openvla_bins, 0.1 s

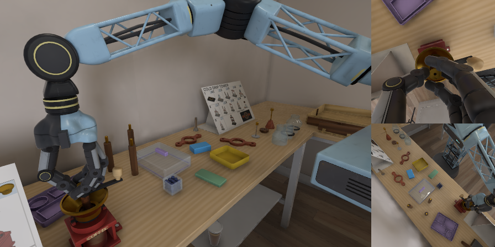R -245 140 462, 1 94 33, 91 -14 38, 20, tips 0 -18 175, 30 -8 170, 0 25 179, -30 -8 170. Camera 467, -1 -94 -34

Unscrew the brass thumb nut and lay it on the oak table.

129 128 128 128 129 128 9 128 122 131 128 128 128 128 135 131 128 128 128
